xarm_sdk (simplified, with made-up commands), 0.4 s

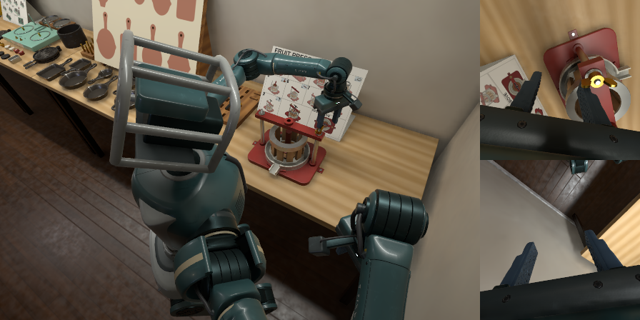R 288 -299 357, 1 1 -100, 0 100 1, 69. L 526 204 210, 0 1 -100, -99 -11 0, 52. Base. Camera 78 -414 896, 12 63 -77, 96 -28 -8
right.set_servo_cartesian([287.6, -298.9, 356.7, 179.4, 0.4, -179.8])
right.set_gripper_position(530)
left.set_servo_cartesian([526.1, 204.0, 210.0, -179.7, 0.8, -83.6])
left.set_gripper_position(401)
base.move(0.0, 0.0, 0.0)

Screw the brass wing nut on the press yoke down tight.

right.set_servo_cartesian([287.7, -299.0, 356.5, 179.4, 0.4, -179.8])
left.set_servo_cartesian([528.8, 174.2, 209.7, -179.4, 0.6, -74.6])
left.set_gripper_position(400)
base.move(0.0, 0.2, 0.0)
